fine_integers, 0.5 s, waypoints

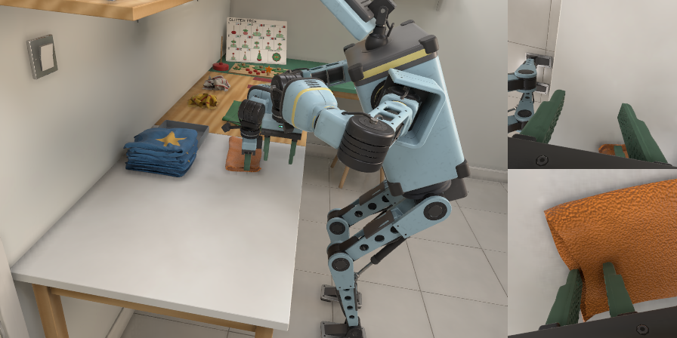R 491 105 17, 1 -7 -100, 15 -99 8, 25. L 374 317 172, 0 0 -100, 100 -1 0, 61. Base. Camera 334 1334 691, 9 -87 -49, -98 -15 9
49063,10532,1748,30573,2267,127,2533,37433,31695,17169,-22250,-22106,-9,6096,0,0,0

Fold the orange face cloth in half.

49135,9959,1502,30221,2143,91,1600,37457,31689,17182,-22243,-22106,-10,6096,-1,18,0
